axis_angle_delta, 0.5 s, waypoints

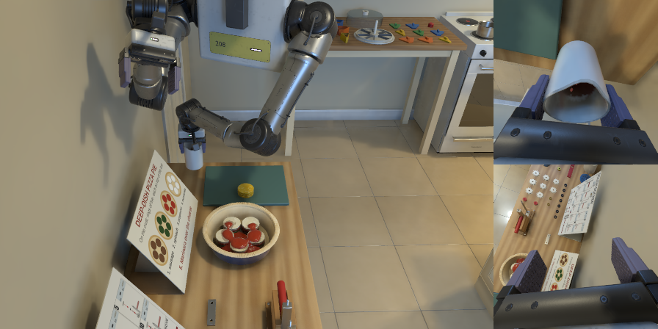R 609 22 637, 64 31 -70, 69 -63 35, 94. L 131 -173 119, -14 -6 -99, 45 -89 0, 70. Base. Camera 1296 525 1044, -74 -30 -60, -39 92 1

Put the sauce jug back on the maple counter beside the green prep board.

right position: 0.0 0.0 0.0
left position: 0.1 -1.4 -3.9; rotation: -0.87 -0.46 -0.19 0.5; gripper: 5.8
base: 0.0 0.0 0.0
